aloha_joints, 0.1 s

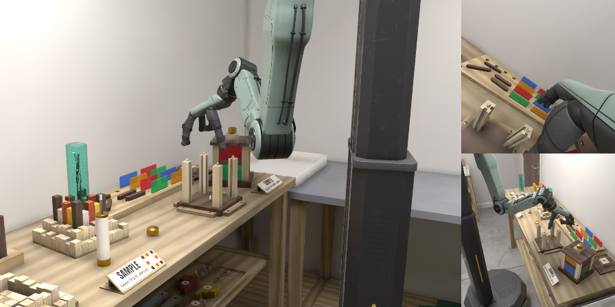R joints 67 10 111 27 -94 -39, 374 -406 164, 1 0 -100, 95 -31 1, 115, tips 20 -13 147, 30 124 150, 8 125 150, -13 48 79. Torso joints 805. Base. Camera -4 1083 467, 19 -96 -21, -98 -19 1
[1.161, 0.181, 1.946, 0.477, -1.643, -0.689, 1.00, 0.020, -0.013, 0.147, 0.030, 0.124, 0.150, 0.008, 0.125, 0.150, -0.013, 0.048, 0.079, 0.805, 0.000, 0.000, 0.000]

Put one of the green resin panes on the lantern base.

[1.161, 0.174, 1.935, 0.477, -1.628, -0.698, 1.00, 0.020, -0.013, 0.148, 0.030, 0.126, 0.150, 0.008, 0.126, 0.150, -0.013, 0.048, 0.079, 0.827, 0.000, 0.000, 0.000]
